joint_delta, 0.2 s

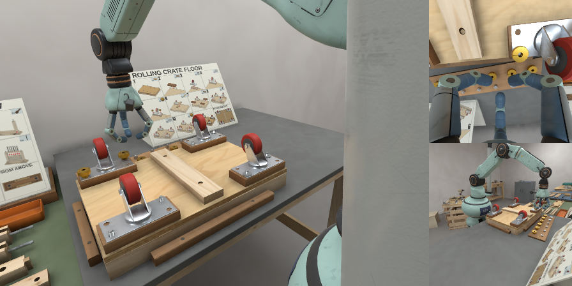R joints -11 43 74 -2 56 -42, 580 116 110, -1 0 -100, 58 81 -1, 31, tips 0 -24 133, 20 11 132, -20 11 132. Torso joints 277. Base. Camera -81 286 352, 76 -53 -39, -59 -81 -5

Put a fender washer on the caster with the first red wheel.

R490602338504553503501t500500500i501500500m499500500 B500500500
